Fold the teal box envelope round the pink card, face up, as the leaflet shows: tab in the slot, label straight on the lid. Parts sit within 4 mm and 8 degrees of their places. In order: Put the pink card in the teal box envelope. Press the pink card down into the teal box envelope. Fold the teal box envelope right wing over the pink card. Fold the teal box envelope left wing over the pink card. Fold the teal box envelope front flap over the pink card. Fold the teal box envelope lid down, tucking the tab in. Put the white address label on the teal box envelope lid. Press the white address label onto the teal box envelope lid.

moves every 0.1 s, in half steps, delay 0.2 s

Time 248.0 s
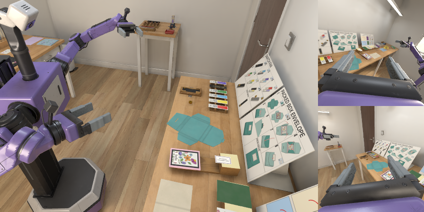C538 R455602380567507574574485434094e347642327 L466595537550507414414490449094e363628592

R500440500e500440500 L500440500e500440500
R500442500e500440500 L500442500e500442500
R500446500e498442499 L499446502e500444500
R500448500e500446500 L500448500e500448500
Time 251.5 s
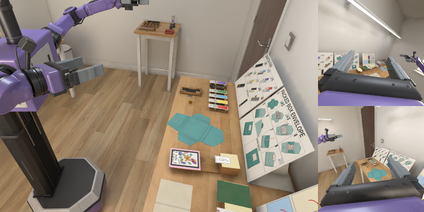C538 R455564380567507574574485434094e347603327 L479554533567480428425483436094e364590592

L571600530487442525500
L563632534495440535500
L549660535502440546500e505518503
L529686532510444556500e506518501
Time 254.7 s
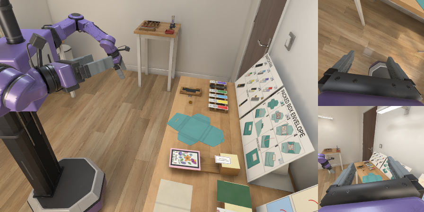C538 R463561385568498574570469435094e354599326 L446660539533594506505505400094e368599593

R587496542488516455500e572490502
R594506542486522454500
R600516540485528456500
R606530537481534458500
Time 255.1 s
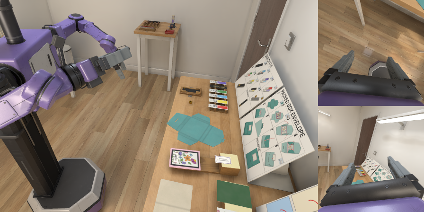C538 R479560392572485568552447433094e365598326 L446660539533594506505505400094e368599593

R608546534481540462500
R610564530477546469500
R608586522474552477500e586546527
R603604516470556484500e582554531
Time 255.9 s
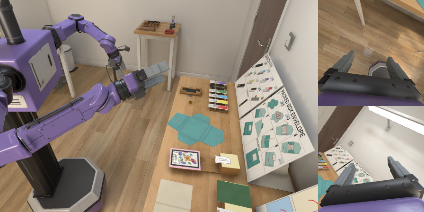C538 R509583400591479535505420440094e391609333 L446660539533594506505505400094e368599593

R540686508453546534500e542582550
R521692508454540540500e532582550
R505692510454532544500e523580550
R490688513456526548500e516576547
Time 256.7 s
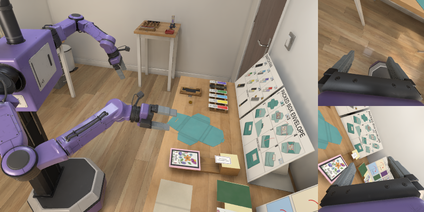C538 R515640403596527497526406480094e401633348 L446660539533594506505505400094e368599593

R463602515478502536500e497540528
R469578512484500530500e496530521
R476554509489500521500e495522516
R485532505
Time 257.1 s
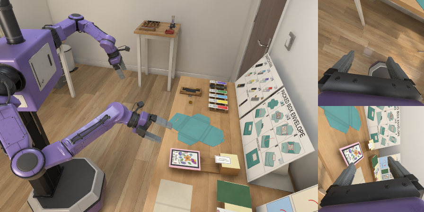C538 R509659405588547491546412492094e400640352 L446660539533594506505505400094e368599593

hold
hold
hold
hold
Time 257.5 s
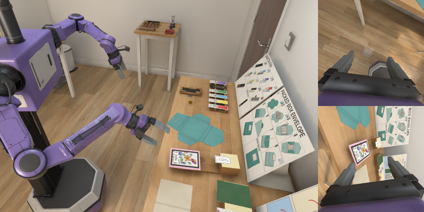C538 R508662406586550490550413494094e400642354 L446660539533594506505505400094e368599593

R495524504499498494460e495496492 L500500500500500500460
R489550507498496487460e491494488 L500500500500500500460
R483576508499496483460e485500486 L500500500500500500460
R482584510498496480476e480514495 L498500499500500500460
R482576510499496483500e477524502 L498500499500500500460
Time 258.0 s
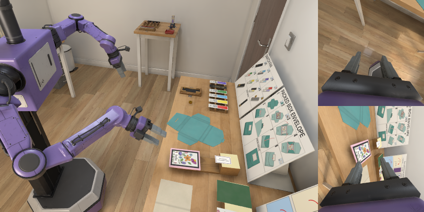C538 R506669407589544491544410495031e399641352 L446660539533594506505505400034e368599593

R486560508498496487500 L500498500500500500481
R490538505
hold
R499508502499500497500 L500500500
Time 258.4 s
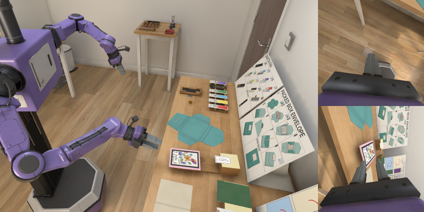C538 R504678408592538492538408497030e396645353 L446660539533594506505505400000e368599593

hold
hold
hold
hold
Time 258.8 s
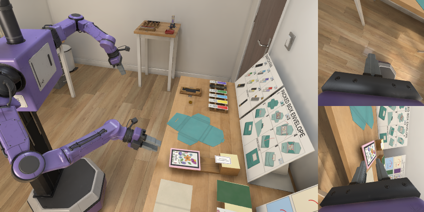C538 R504679408592537492537407497030e395645353 L446660539533594506505505400000e368599593

R516520493499500497497
R535540489500500493500
R558560482499502490500
R571570480500502488500e518532555
R573560481e523528559
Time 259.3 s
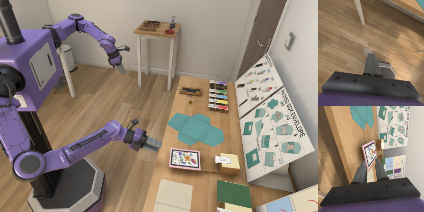C538 R507682407593535491535406497027e396647356 L446660539533594506505505400000e368599593

R568546485
R555528491499500497500
R541516495
R525508497
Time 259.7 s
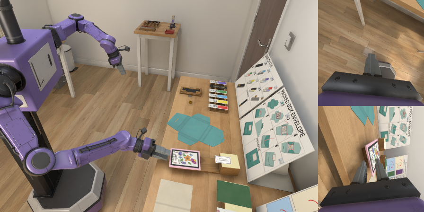C538 R519692404595531490531405497027e400650365 L446660539533594506505505400000e368599593

hold
R504500500
R502500501500500500497
hold
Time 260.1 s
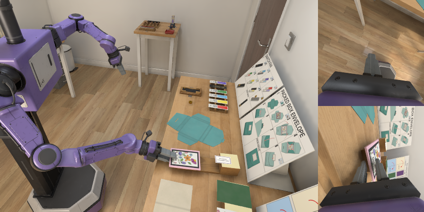C538 R523693404595531490531405497027e402651367 L446660539533594506505505400000e368599593

R500500500500500500497
hold
R498498499500500500497
hold
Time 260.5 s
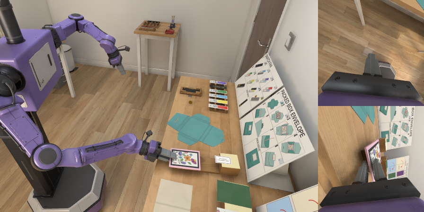C538 R523693404595531490531405497021e402650367 L446660539533594506505505400000e368599593

R500500500500500500497
hold
R500500500500500500497
hold
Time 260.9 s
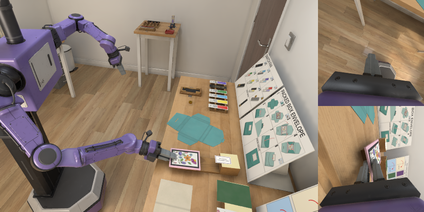C538 R523693404595531490531405497015e402650367 L446660539533594506505505400000e368599593

R500500500500500500497
hold
R500500500
R501486498
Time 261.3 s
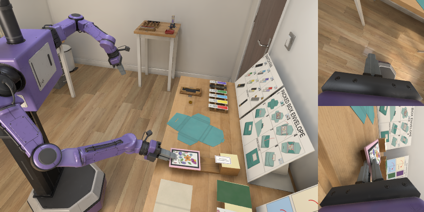C538 R523693404595530490530405497011e402650367 L446660539533594506505505400000e368599593

R503466499501500503497
R508442498
R508426502501498503500
R489416514499486506500e499466452
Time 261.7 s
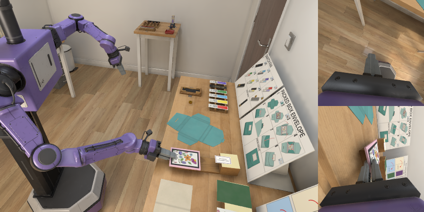C538 R523688404595530490530405497007e403649365 L446660539533594506505505400000e368599593

R464412532499472509497
R439408545498460511500
R425406553497454512500
R418408557498452515500
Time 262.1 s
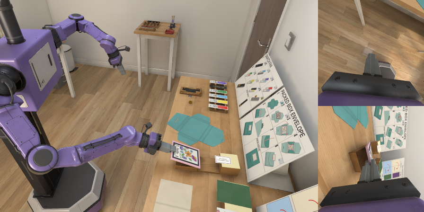C538 R521677406594533498533406500004e402643356 L447660539533594506505505400000e368599593

R414414560498450515500
R410426562496448514507
R406438564496448514500e478432449
R402454564493448512500e479442459
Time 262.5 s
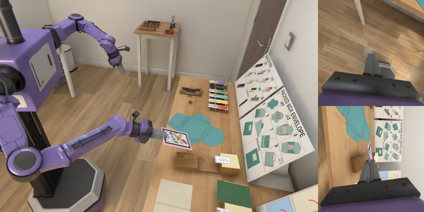C538 R508663415589540521539408510004e399630344 L446660539533594506505505400000e368599593

R399468565491450511500e480450467
R398482566489450510500e483456473
R395494567489450510500e488462481
R393500568489448510500e491466485
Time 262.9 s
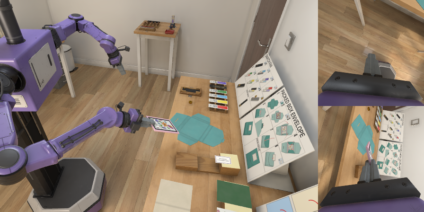C538 R491655427576548544540412527004e395622338 L446660539533594506505505400000e368599593

R391502567488448509500e494470487 L499502494
R389502566488448509500e498474492 L494516461493506507500
R389502566487448510500e506480499 L486530423485512517500
R387502565487448510500 L477542392478516524500
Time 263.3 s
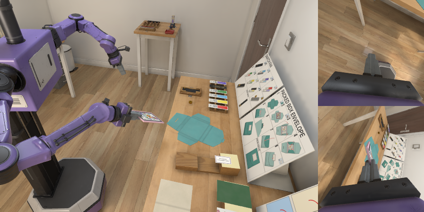C538 R474656437559555559534417543004e394617336 L446661537533594506505504400000e369599593

R387504565487450510500 L472544377474516526500
R387504565489450510500 L466540371472516527500
R387502565489450510500 L460536370469514528500e572514474
R387502562488448509500 L453528370467512527500e563520473
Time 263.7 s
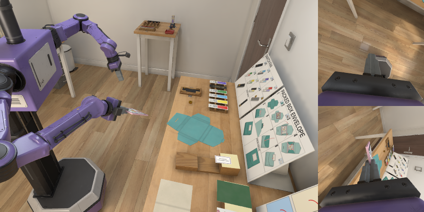C538 R457656447538562568525422557004e396614336 L442667520520598492496492400000e380598589

R388502560488450509500 L451524374464510527500
R395502555488452509500 L454516387468508525500
R410502548490460508500 L462510406473508521500
R438500532494472506500 L473504437482504515500
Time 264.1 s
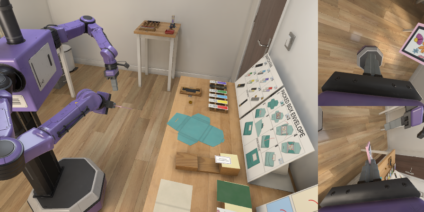C538 R439657457516568571512427567004e401614340 L435672500504596474493474404000e390601585

hold
R487500506
R496500502499498502500
R500500500
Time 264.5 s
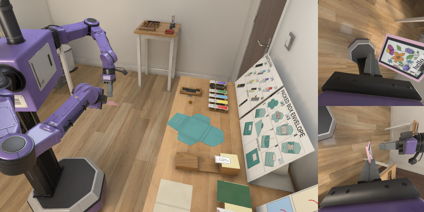C538 R431657461506570571505429570004e404614342 L432672492497594467493467406000e394603583

hold
hold
B502500503
B508500511
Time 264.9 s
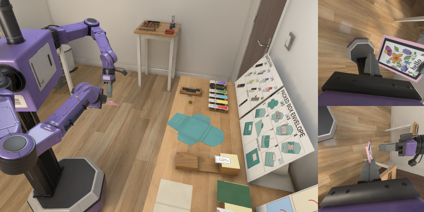C538 R431657461505571570505429571004e404614342 L432672492497594466493466406000e393603583

B517500524
L503502502 B527501537
B536502549
L504504505 B543502558
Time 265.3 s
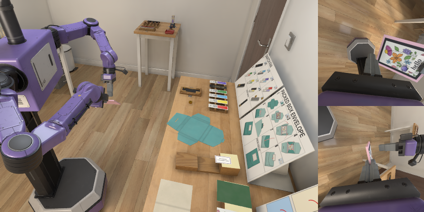C538 R437656467501571571501429571004e418614347 L435672498500594467499467406000e392603586

R502502504 B549503565
B554503572
R500500504 B557504577
L501500503 B558504578
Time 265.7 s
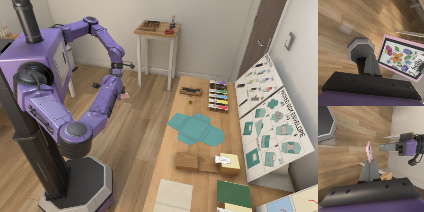C538 R454657488487571570488429570004e457614366 L446672518506594467516467407000e387603596

B558504579
B557504576
B555504574
B550504567
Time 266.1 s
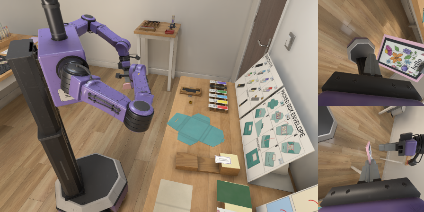C538 R467657514474571566474429566004e499614400 L454672541512594469535466412000e378603607

B544503558
R497498498 B536502547
B528502537
R497498493 B520501526
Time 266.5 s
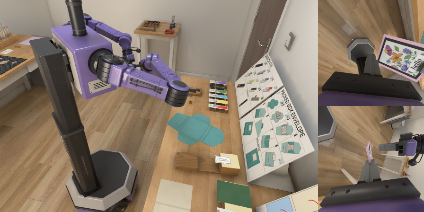C538 R475657543461571559461429559004e526614431 L456673567518594472552466422000e370603614

R499498494 B511501513
L500498496 B504501501
B502501493
L500498496 B506501484
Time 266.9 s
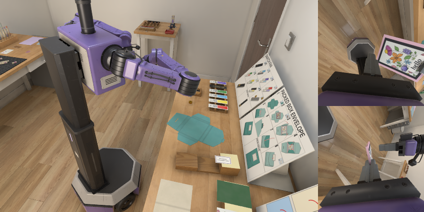C538 R476657549458571557458429557004e533614441 L456672573520594472556466424000e368603616

B510501474
R506502501500500500500 B514500464
B517500455
L504500498 B520500448
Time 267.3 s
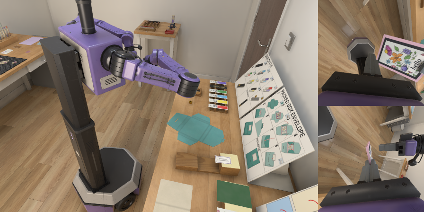C538 R481657547461571559461429559004e532614435 L462672571519594472552466421000e380603621

L502500497500502500500 B522499441
B525499432
B527499426
B529498421
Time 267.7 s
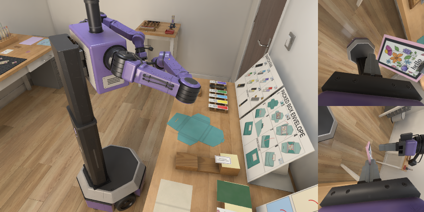C538 R498657540472571565472429565004e529614422 L484672567513594469537466413000e408603629

R501500498 B531498415
B533497412
B533497411
L501500498 B534497409
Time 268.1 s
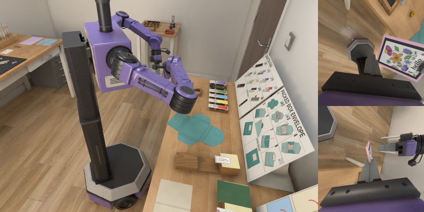C538 R518657526487571569487429570004e522614404 L510672556506594467517466407000e450603633

B534497410
B534497410
B534497412
B533497415
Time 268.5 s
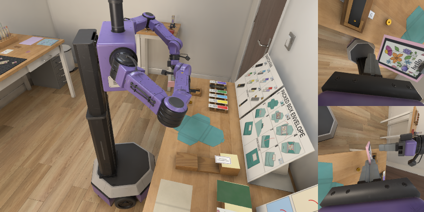C538 R535657505505571570505429571004e508614386 L535672536497594466493466406000e497603626

B532497418
B530497422
B528497428
B526497435
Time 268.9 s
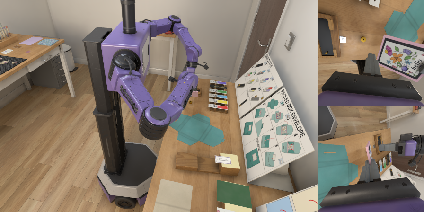C538 R547657483521571567521429567004e492614373 L554672513489594468471466411000e538603609

B523498443
L499498502 B521498450
B518498457
B515498464
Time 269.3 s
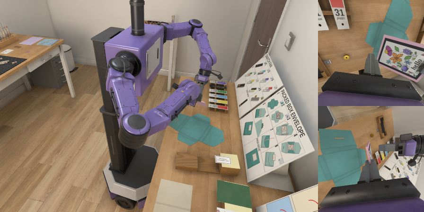C538 R551657464533571563533429563004e479614366 L564672492484594470455466417000e565603591

B511498473
R499500502 B507499481
R500498504 L498500503 B504499490
hold
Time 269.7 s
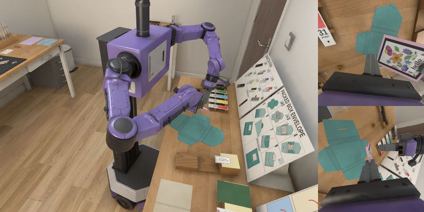C538 R553657455538571560538429559004e472614364 L568672482481594472448466421000e578603580

L500500504
hold
L500500500500498500500
hold
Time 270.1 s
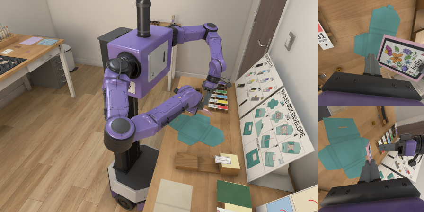C538 R553657455539571559539429559004e472614364 L568672482481594472448466422000e578603579

hold
hold
hold
R496528502507498497500 L494520494 B500500500
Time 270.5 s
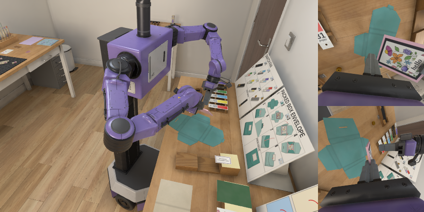C538 R553657455539571559539429559004e472614364 L568672482481594472449466421000e578603579

R492560505512498496500 L490542487
R490590505517496492500 L484562481500498500500
R487600506520496491500 L483570478
R488588504519496493500 L484562481
R490570505516498493500 L488548485
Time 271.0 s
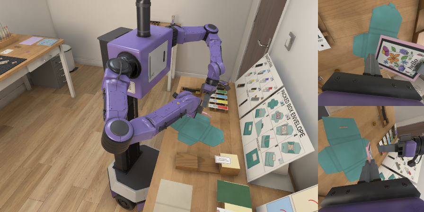C538 R552668455540565565535424554004e468619364 L566680479481594472449466421000e580606576

R493546503 L491530492
R496528502 L496518495
L497510498
R500506500
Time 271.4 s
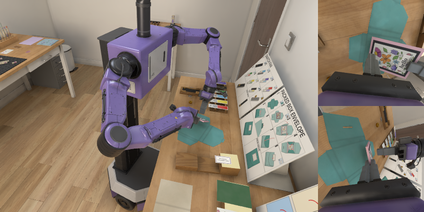C538 R550677456541559570532419549004e466623365 L564687477482594472449466421000e581609572

L498502499
hold
hold
L500500500
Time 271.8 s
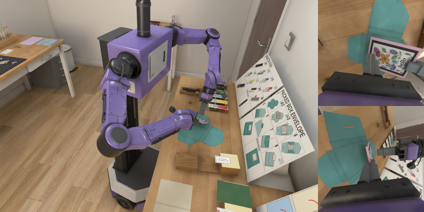C538 R550678456541559570532419549004e466623365 L564687477482594472449466421000e581609572

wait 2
R498512499 L495506492
R497522498501500498500 L490512487
R497526498504500498500 L487516480
R497522498504500498522 L485516479
R498514499 L489512484
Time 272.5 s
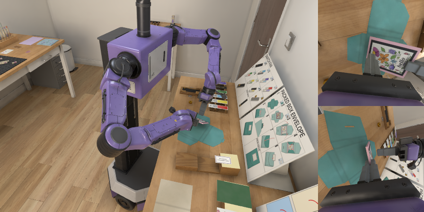C538 R550680456541559570532419549004e466624366 L563688476482594472449466421000e582610570

hold
hold
R498504499 L498504499
R496516495495500504500e497506501 L495514492
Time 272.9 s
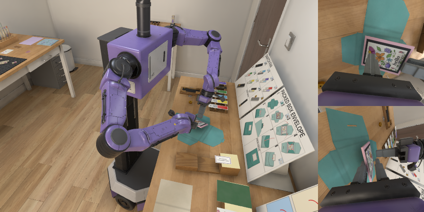C538 R550682456542557571531418548026e466625366 L561690473482594472449466421000e582611568

R493532489490500505500 L493526489
R491546485486500508500 L493534489
R490554482485500509500 L495534492
R491554485485500509500 L498530496
